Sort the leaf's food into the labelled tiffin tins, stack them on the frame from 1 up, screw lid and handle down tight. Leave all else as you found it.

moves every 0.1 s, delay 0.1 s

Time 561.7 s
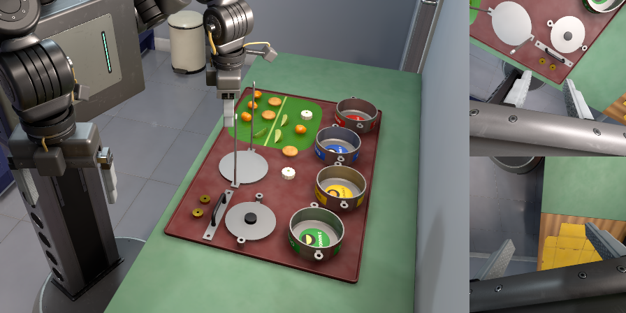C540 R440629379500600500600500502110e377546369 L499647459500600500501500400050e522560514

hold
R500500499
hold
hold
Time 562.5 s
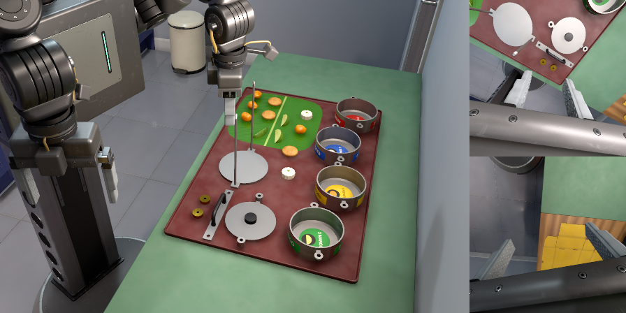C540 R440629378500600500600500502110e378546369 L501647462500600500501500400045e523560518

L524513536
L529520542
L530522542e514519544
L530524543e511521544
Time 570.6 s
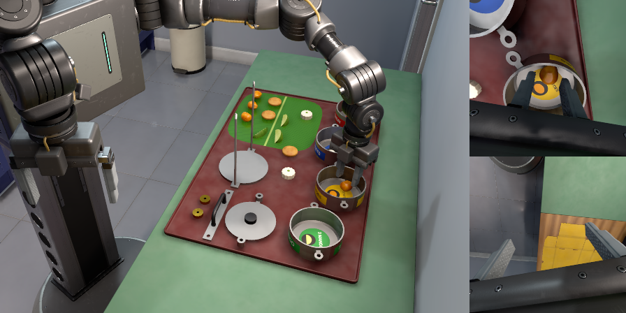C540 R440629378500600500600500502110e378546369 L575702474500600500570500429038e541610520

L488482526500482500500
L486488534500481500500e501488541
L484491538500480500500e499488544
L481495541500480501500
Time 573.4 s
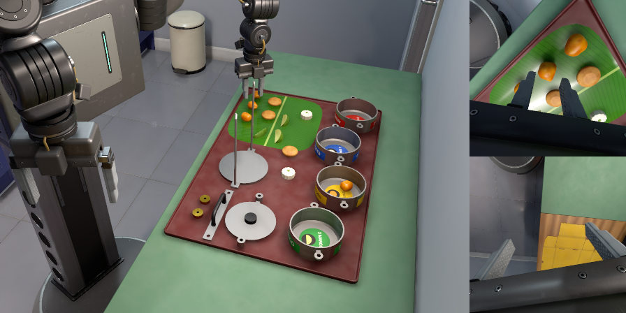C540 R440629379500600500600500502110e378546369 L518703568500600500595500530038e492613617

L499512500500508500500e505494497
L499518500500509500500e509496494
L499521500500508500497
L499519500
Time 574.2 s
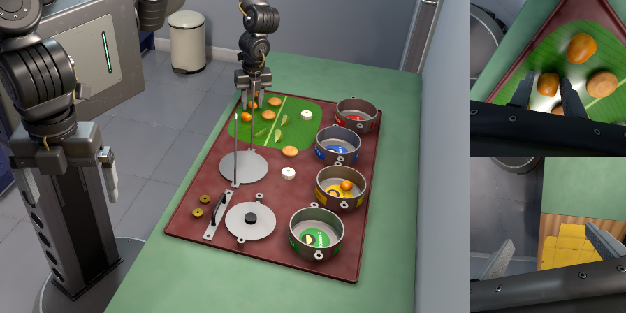C540 R440629378500600500600500502110e378546369 L517714568500600500598500518037e496613615

L500500500500500500497
hold
L500499500500500500497
hold
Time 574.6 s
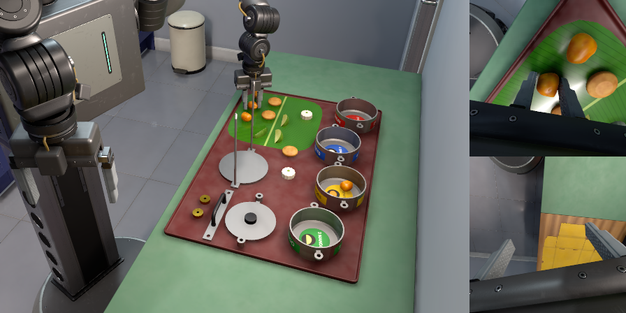C540 R440629378500600500600500502110e378546369 L517714568500600500598500518031e496613615

L500500500500500500497
L500500500
hold
L500498500
L500490500
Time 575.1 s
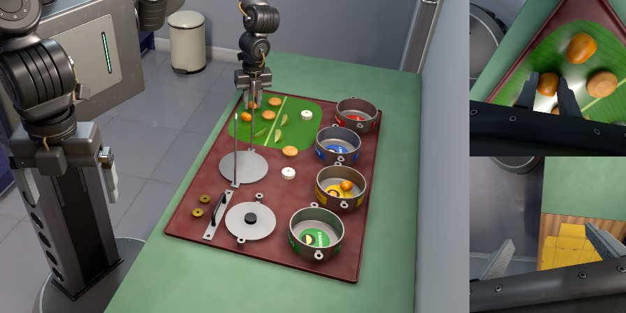C540 R440629378500600500600500502110e378546369 L517714568500600500598500518029e496613615

L500481499500501500500
L505476491500504500500
L511477481500508500500
L520481468500512500500
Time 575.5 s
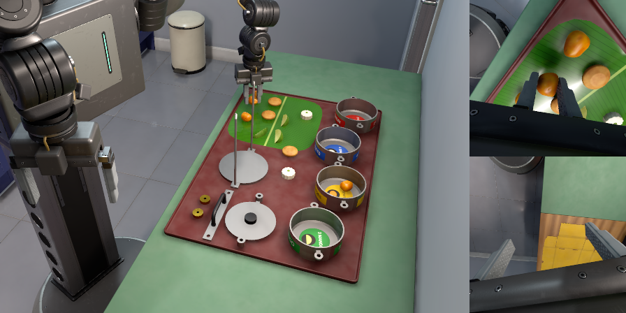C540 R440629379500600500600500502110e378546369 L518707566500600500599500514029e497612615

L527486458501514500500
L530490452501515500500
L531492449500515500500
L531493449500515500500e543508456
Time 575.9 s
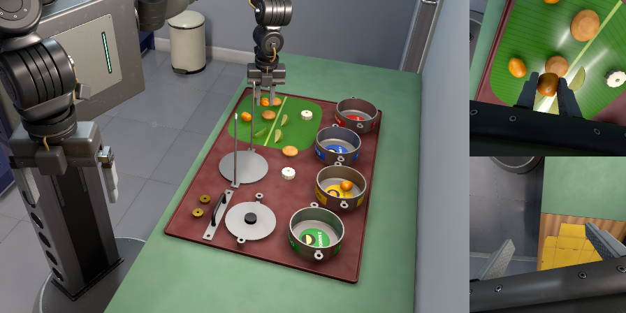C540 R440629378500600500600500502110e378546369 L529701549500600500600500494029e514617601

L530494450500514500500e540502454
L530495450500514500500e537496452
L530496450500514500500e533491451
L530495448500514500500e530485448
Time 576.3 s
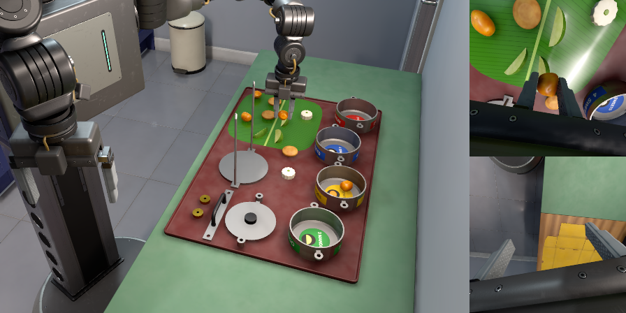C540 R440629379500600500600500502110e378546369 L542699528499600500597501474029e529616581

L528495448500514500500e526480447
L527495448500514499500e521475445
L526495447500514499500e517474443
L524494448500514499500e513482443
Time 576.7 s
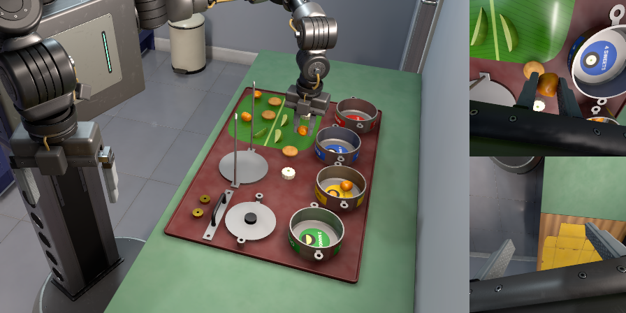C540 R440629378500600500600500502110e377547369 L553697506500600500589500455029e539607558

L522494446499514500500e510490444
L518496445499514500500e506494442
L514497443500514500500e503498442
L510498444500514499500e499499441
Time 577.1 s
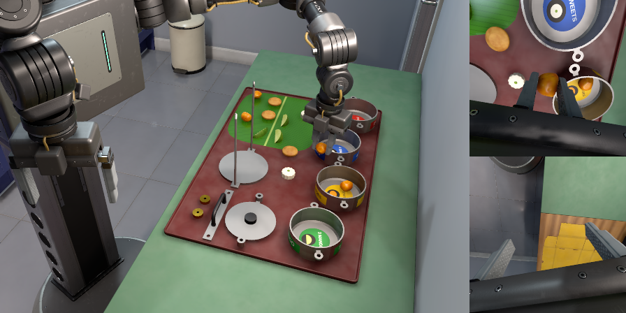C540 R440629378500600500600500502110e378546369 L562695484499600500579501438029e541604534

L508500446500514499500
L506505459500512499500
L504508474499509500500
L502507489
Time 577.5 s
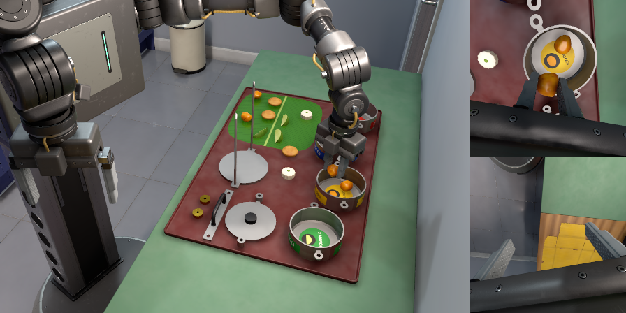C540 R440629378500600500600500502110e378546369 L565696465500600501566501425029e540605515

hold
hold
hold
hold
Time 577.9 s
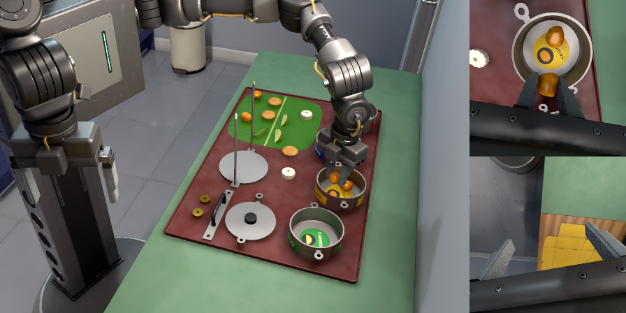C540 R440629379500600500600500502110e378546369 L565697463500600500564500423029e539606514

hold
L501507500
L501515501501501500500
L500524501
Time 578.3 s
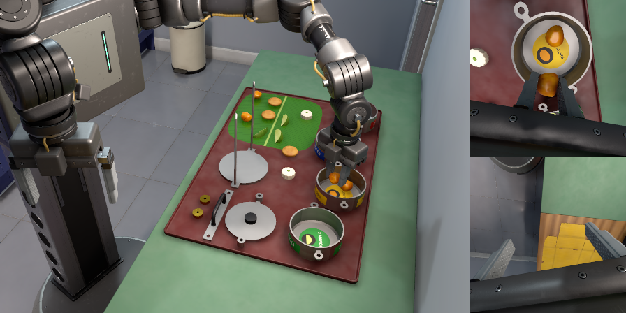C540 R440629378500600500600500502110e378546369 L565699463500600500564500423029e539608513

L500528500
L500527500
L500522501
L500515501
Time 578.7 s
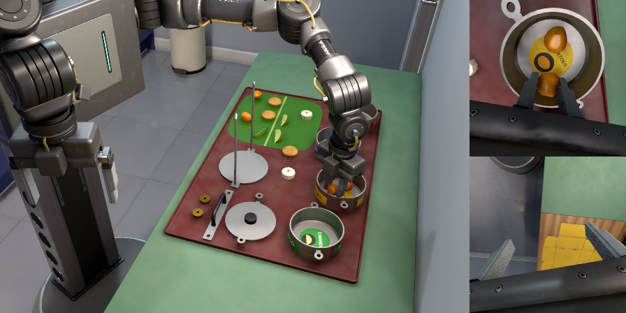C540 R440629378500600500600500502110e378546369 L565709463500600501564501423029e539615511

L500509500499500499508
hold
L499501500500500500500
L500500500
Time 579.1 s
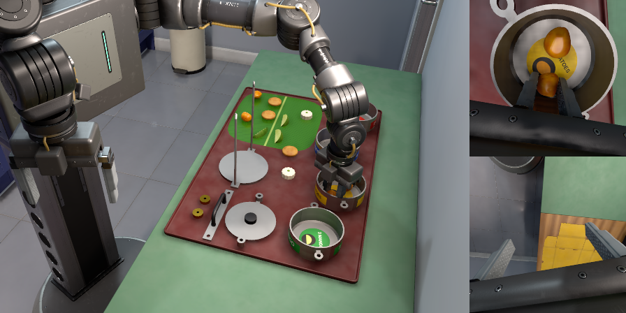C540 R440629378500600500600500502110e378546369 L565713463500600500564500423037e539616511

hold
hold
hold
L500490500
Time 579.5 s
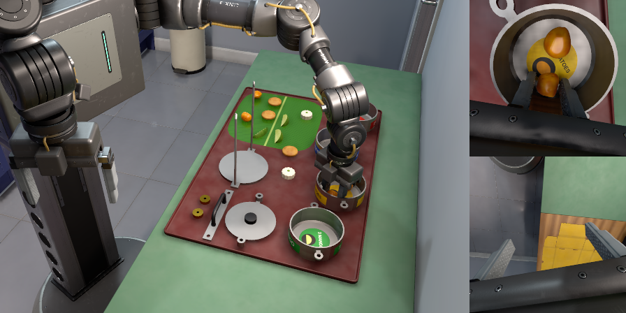C540 R440629378500600500600500502110e378546369 L565713463500600501564500423037e539616511

L500479501
L499468505500502500500
L497465512500505500503
L495468527500512500500e504474534
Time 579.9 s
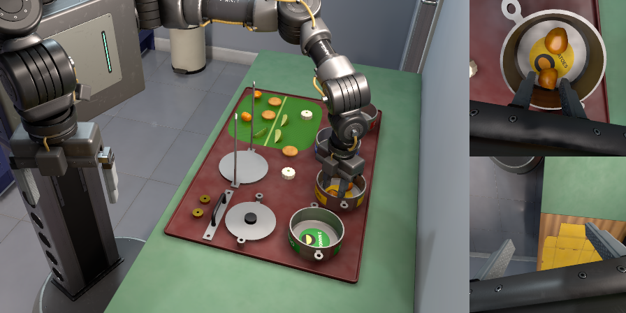C540 R440629378500600500600500502110e378546369 L565704464500600500562500422037e540609516

L493477543500518500500e504477547
L491488553500523501500e502482554
L490495555500524501500e500491555
L488499556500525501500e497495555
